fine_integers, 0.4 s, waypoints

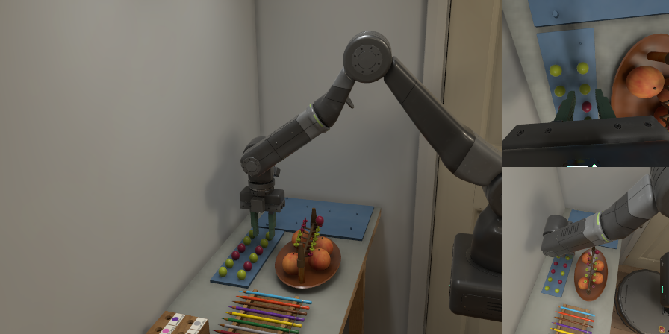R 648 16 54, 0 0 -100, -100 -2 0, 34. Camera 183 1209 703, 36 -87 -34, -93 -37 -5
64785,1638,5414,22384,-22025,-20,3432

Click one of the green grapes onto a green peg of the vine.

64860,1451,2614,22375,-22067,6,3432
